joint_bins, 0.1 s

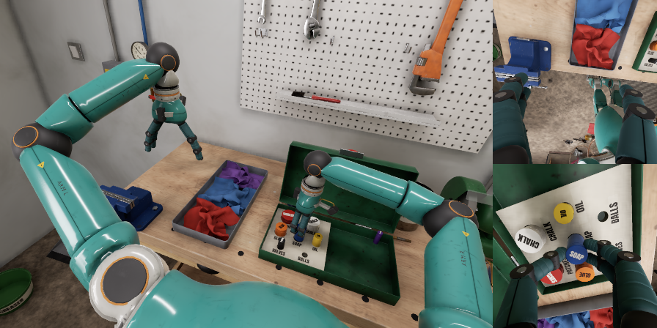R joints 109 42 -70 96 95 -94 -84, 475 -24 72, 0 0 -100, -95 31 0, 23, tips 0 -19 145, 12 20 146, -12 21 146. L joints 135 93 -80 97 -63 114 -51, 416 357 297, 0 0 -100, 0 -100 0, 126, tips 0 75 145, 12 -74 147, -12 -74 147. Torso joints 428. Base. Camera -119 7 665, 81 22 -55, 29 -96 5

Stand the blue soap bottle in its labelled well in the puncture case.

127 128 128 128 127 128 128 17 128 128 128 128 128 128 128 128 128 128 128 128 128 128 128 128 255 128 128 128 128 128 128 128 128 128 128 128 128 128
